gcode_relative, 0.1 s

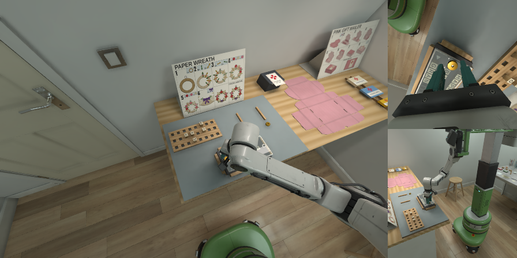R 610 -31 92, 0 -1 -100, 76 65 0, 38. Base. Head -20 61. Camera 504 172 670, 46 -17 -87, -34 -94 0

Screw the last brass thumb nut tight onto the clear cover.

G91 G1 X4.7 Y-15.2 Z3.7 A0.0 B0.0 C4.5 S38.4
